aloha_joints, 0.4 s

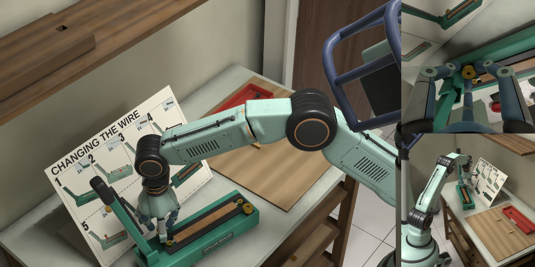R joints -39 35 68 -8 67 -162, 467 370 87, 1 0 -100, -92 -39 -1, 33, tips 0 -25 146, 21 12 146, -21 12 147. Torso joints 151. Base. Camera -242 953 1214, 51 -54 -67, -75 -66 -4
[-0.673, 0.618, 1.194, -0.138, 1.165, -2.827, 0.23, 0.000, -0.025, 0.146, 0.021, 0.012, 0.146, -0.021, 0.012, 0.147, 0.151, 0.000, 0.000, 0.000]

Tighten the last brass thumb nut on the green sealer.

[-0.674, 0.612, 1.207, -0.139, 1.158, -2.822, 0.15, 0.000, -0.018, 0.146, 0.015, 0.009, 0.146, -0.018, 0.011, 0.146, 0.151, 0.000, 0.000, 0.000]
